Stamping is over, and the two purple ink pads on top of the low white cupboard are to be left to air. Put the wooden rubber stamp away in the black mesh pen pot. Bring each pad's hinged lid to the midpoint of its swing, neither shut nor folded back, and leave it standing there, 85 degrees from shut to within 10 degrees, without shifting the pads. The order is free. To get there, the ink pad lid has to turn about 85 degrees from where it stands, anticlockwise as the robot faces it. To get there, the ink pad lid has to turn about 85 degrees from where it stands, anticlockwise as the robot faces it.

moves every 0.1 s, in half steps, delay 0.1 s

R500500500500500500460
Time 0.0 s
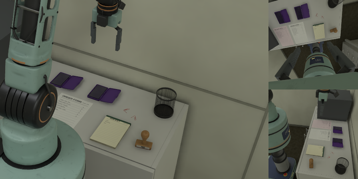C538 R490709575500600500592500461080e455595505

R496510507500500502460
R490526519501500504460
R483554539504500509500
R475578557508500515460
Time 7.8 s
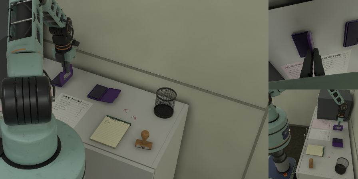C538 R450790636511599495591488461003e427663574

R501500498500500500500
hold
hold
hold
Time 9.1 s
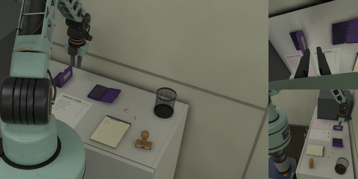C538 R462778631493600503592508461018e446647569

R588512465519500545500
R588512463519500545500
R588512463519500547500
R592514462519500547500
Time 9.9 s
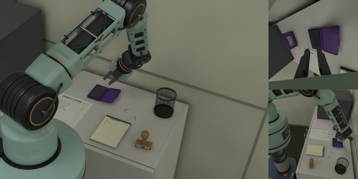C538 R493783618445580523574559468018e506659551

R546538479509500519500
R522532491505500511500
R507520496
R502510500
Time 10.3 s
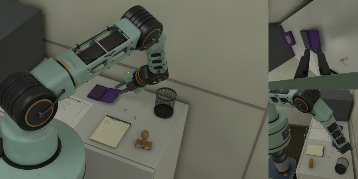C538 R503789614435571527565570472018e517672545

hold
hold
hold
R496518499
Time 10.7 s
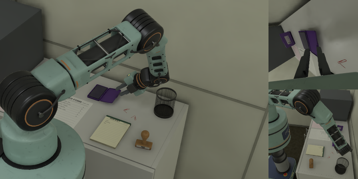C538 R503790614435570528565571473018e518673545

R491536498
R485544499
R484536502
R483520506
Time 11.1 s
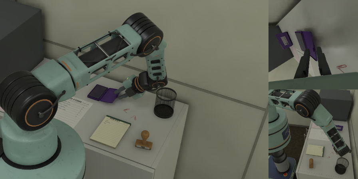C538 R501796614435570528565571472018e518677546

R483508506
R487498505
R488490503
R492482502
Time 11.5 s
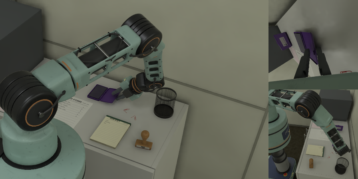C538 R499797615435571528565571472018e517678547

R494474501e490472502
R493470504
R489466505
R487470505
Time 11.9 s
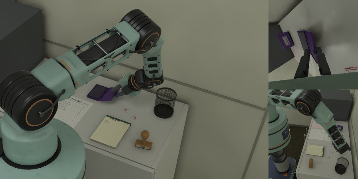C538 R498793616435571528565571472018e516675547

R487476505
R491490504501500504500
R493506504504500507500
R492514502
